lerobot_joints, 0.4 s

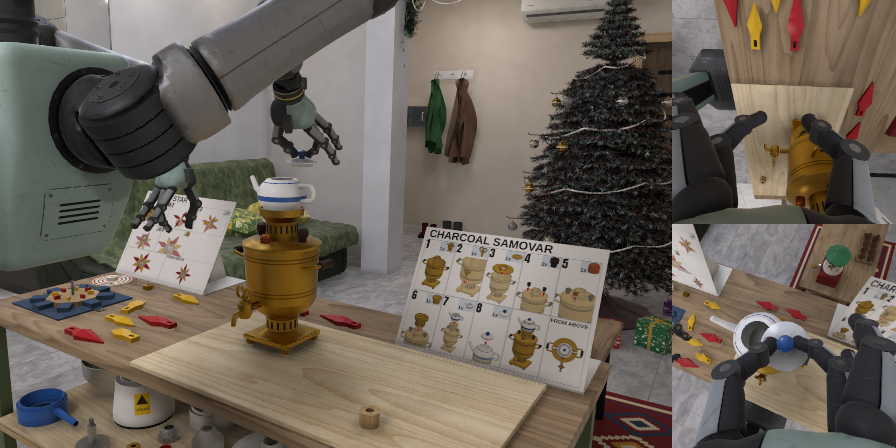R joints 130 33 -109 110 -59 -1 -123, 620 -63 458, 58 25 -77, 41 -91 1, 15, tips 0 -16 145, 23 78 145, 0 16 146, -23 78 145. L joints 126 35 -130 107 -65 23 -27, 526 223 280, 0 -1 -100, 100 -5 0, 40, tips 0 30 145, 23 -100 131, 0 -28 146, -23 -100 131. Torso joints 789. Base. Camera -381 -818 536, 82 54 -19, 55 -83 1
{"right_j1.pos": 129.9, "right_j2.pos": 32.7, "right_j3.pos": -108.6, "right_j4.pos": 110.4, "right_j5.pos": -58.7, "right_j6.pos": -0.5, "right_j7.pos": -123.3, "right_grip.pos": 12, "right_thumb_x.pos": 0.0, "right_thumb_y.pos": -15.7, "right_thumb_z.pos": 144.7, "right_index_x.pos": 23.0, "right_index_y.pos": 77.8, "right_index_z.pos": 144.8, "right_middle_x.pos": 0.0, "right_middle_y.pos": 16.5, "right_middle_z.pos": 146.4, "right_ring_x.pos": -23.0, "right_ring_y.pos": 77.8, "right_ring_z.pos": 144.9, "left_j1.pos": 125.9, "left_j2.pos": 35.3, "left_j3.pos": -129.6, "left_j4.pos": 106.7, "left_j5.pos": -65.2, "left_j6.pos": 22.8, "left_j7.pos": -26.7, "left_grip.pos": 31, "left_thumb_x.pos": 0.0, "left_thumb_y.pos": 29.7, "left_thumb_z.pos": 144.8, "left_index_x.pos": 23.0, "left_index_y.pos": -100.4, "left_index_z.pos": 131.2, "left_middle_x.pos": 0.0, "left_middle_y.pos": -27.5, "left_middle_z.pos": 146.4, "left_ring_x.pos": -23.0, "left_ring_y.pos": -100.4, "left_ring_z.pos": 131.2, "t1.pos": 788.7, "forward.pos": 0.0, "left.pos": 0.0, "turn_left.pos": 0.0}

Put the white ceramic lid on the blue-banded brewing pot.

{"right_j1.pos": 128.8, "right_j2.pos": 32.2, "right_j3.pos": -109.2, "right_j4.pos": 108.1, "right_j5.pos": -57.4, "right_j6.pos": -0.9, "right_j7.pos": -125.2, "right_grip.pos": 0, "right_thumb_x.pos": 0.0, "right_thumb_y.pos": -11.7, "right_thumb_z.pos": 143.7, "right_index_x.pos": 23.0, "right_index_y.pos": 78.7, "right_index_z.pos": 144.3, "right_middle_x.pos": 0.0, "right_middle_y.pos": 8.5, "right_middle_z.pos": 144.4, "right_ring_x.pos": -23.0, "right_ring_y.pos": 78.8, "right_ring_z.pos": 144.9, "left_j1.pos": 126.0, "left_j2.pos": 35.3, "left_j3.pos": -129.5, "left_j4.pos": 106.7, "left_j5.pos": -65.3, "left_j6.pos": 22.9, "left_j7.pos": -26.8, "left_grip.pos": 31, "left_thumb_x.pos": 0.0, "left_thumb_y.pos": 29.4, "left_thumb_z.pos": 145.5, "left_index_x.pos": 23.0, "left_index_y.pos": -102.9, "left_index_z.pos": 128.8, "left_middle_x.pos": 0.0, "left_middle_y.pos": -27.3, "left_middle_z.pos": 146.3, "left_ring_x.pos": -23.0, "left_ring_y.pos": -102.9, "left_ring_z.pos": 128.8, "t1.pos": 788.3, "forward.pos": 0.0, "left.pos": -0.1, "turn_left.pos": 0.0}
